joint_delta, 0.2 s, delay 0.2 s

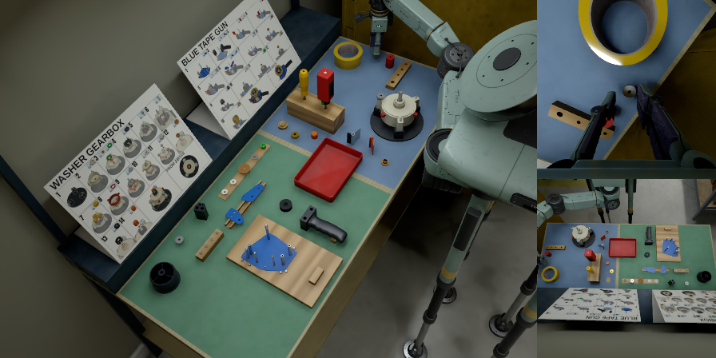R joints 75 104 -83 57 -81 104 -46, 671 -461 59, 0 2 -100, 49 -87 -2, 34. Torso joints 570. Base. Camera 40 950 1343, 40 -45 -80, -82 -56 -10

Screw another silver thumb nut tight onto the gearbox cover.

R500494494504489486483500 B500500500
